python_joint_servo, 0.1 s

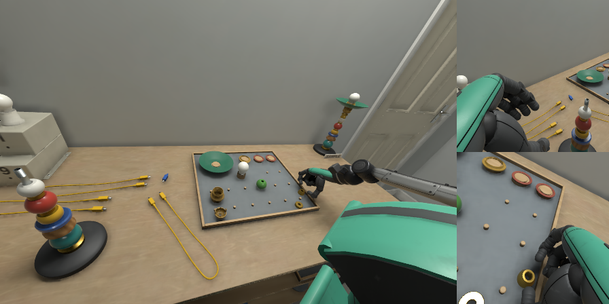R joints 91 127 -104 97 124 -33 -20, 284 -643 32, 11 23 -97, 90 -44 0, 22, tips 16 21 107, 17 72 108, 6 43 74, -10 40 66, -22 40 60. L joints 76 47 -23 81 108 -88 -4, 563 210 326, -22 -57 -79, -73 63 -26, 39, tips 15 -20 124, 21 -74 125, 4 -74 125, -12 -75 122, -27 -77 109. Torso joints 165. Base. Head -41 24. Camera 172 -60 475, 58 -60 -55, -64 -76 15
right.servo_j([1.592, 2.219, -1.816, 1.696, 2.158, -0.568, -0.357])
right.gripper.move(0.022)
right.move_thumb(0.016, 0.021, 0.107)
right.move_index(0.017, 0.072, 0.108)
right.move_middle(0.006, 0.043, 0.074)
right.move_ring(-0.010, 0.040, 0.066)
right.move_little(-0.022, 0.040, 0.060)
left.servo_j([1.322, 0.814, -0.409, 1.420, 1.882, -1.528, -0.063])
left.gripper.move(0.039)
left.move_thumb(0.015, -0.020, 0.124)
left.move_index(0.021, -0.074, 0.125)
left.move_middle(0.004, -0.074, 0.125)
left.move_ring(-0.012, -0.075, 0.122)
left.move_little(-0.027, -0.077, 0.109)
torso.move(0.165)
base.move(0.000, 0.000, 0.000)
head.move(-0.714, 0.418)

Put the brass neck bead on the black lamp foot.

right.servo_j([1.624, 2.195, -1.878, 1.679, 2.166, -0.525, -0.386])
right.move_index(0.016, 0.072, 0.108)
right.move_little(-0.021, 0.040, 0.059)
left.move_index(0.021, -0.073, 0.125)
